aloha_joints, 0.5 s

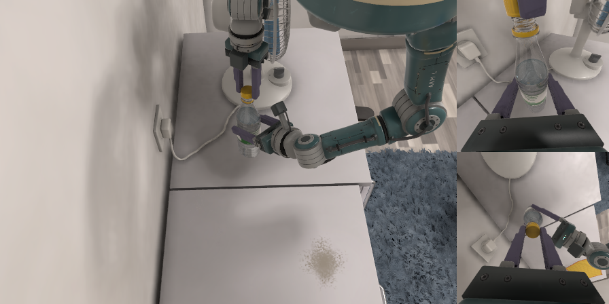R joints 82 -11 -98 71 -96 81 -154, 299 88 1099, 0 1 -100, -84 54 0, 30. L joints -18 3 7 91 74 -56 88, 304 85 977, 56 -70 -44, -78 -62 0, 56. Torso joints 777. Camera 303 762 1813, 5 -58 -82, -100 0 -6
[-0.306, 0.056, 0.129, 1.596, 1.295, -0.972, 1.541, 0.70, 1.433, -0.195, -1.704, 1.241, -1.668, 1.421, -2.692, 0.38, 0.777]

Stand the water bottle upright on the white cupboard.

[-0.307, 0.056, 0.129, 1.598, 1.296, -0.973, 1.541, 0.62, 1.426, -0.201, -1.710, 1.231, -1.672, 1.414, -2.695, 0.00, 0.777]
